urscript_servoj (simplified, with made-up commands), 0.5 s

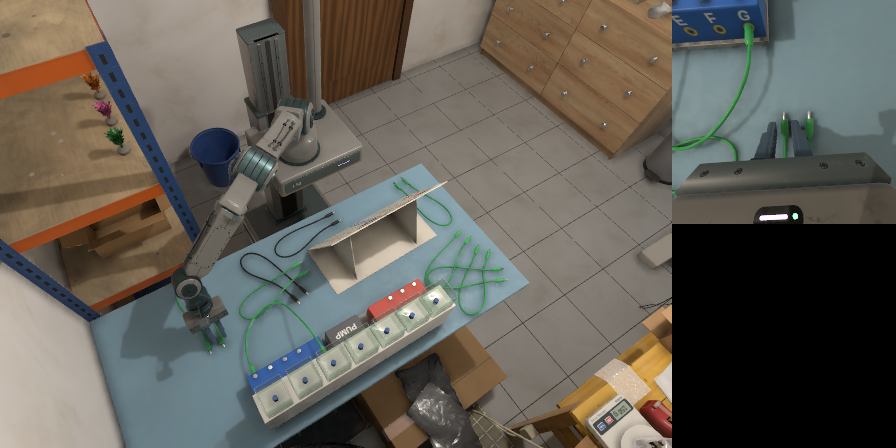R joints 41 63 -26 69 61 51 -92, 525 -524 40, 42 1 -91, 3 -100 0, 20. Torso joints 508. Base. Camera 1020 -444 1266, -45 29 -84, 52 85 2
servoj([0.7125, 1.1036, -0.4625, 1.2004, 1.0580, 0.8928, -1.6116])
rq_move(208)
set_torso([0.508])
set_base([0.000, 0.000, 0.0000])

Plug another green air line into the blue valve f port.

servoj([0.7298, 1.1394, -0.4296, 1.2084, 1.0984, 0.8313, -1.6259])
set_base([0.000, 0.000, 0.0001])
